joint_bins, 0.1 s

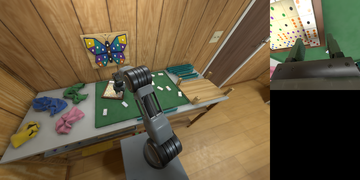R joints -14 41 88 0 49 38, 563 121 62, 1 0 -100, -41 -91 -1, 56. Torso joints 484. Base. Camera 16 145 689, 64 -19 -75, -28 -96 0

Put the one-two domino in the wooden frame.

135 124 133 129 128 132 192 128 128 128 128
